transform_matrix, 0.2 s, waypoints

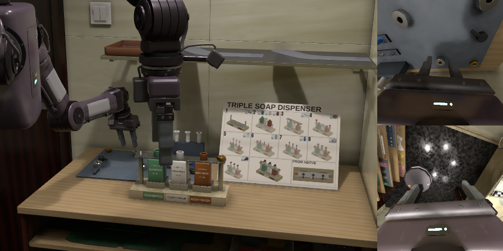R 390 -469 447, 0 0 -100, 0 -100 0, 110. L 378 690 78, 19 22 -96, -84 54 -4, 41. Base. Camera 306 -1300 721, 15 95 -28, 99 -15 1
right matrix: 1.000 0.002 -0.003 0.390 0.002 -1.000 0.002 -0.469 -0.003 -0.002 -1.000 0.447; gripper: 0.110
left matrix: -0.503 -0.844 0.188 0.378 -0.817 0.535 0.216 0.690 -0.282 -0.045 -0.958 0.078; gripper: 0.041
base: 0.000 0.000 0.000

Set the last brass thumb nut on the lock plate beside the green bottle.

right matrix: 1.000 0.001 -0.003 0.389 0.001 -1.000 0.002 -0.469 -0.003 -0.002 -1.000 0.447
left matrix: -0.546 -0.815 0.196 0.350 -0.780 0.580 0.235 0.732 -0.305 -0.024 -0.952 0.068
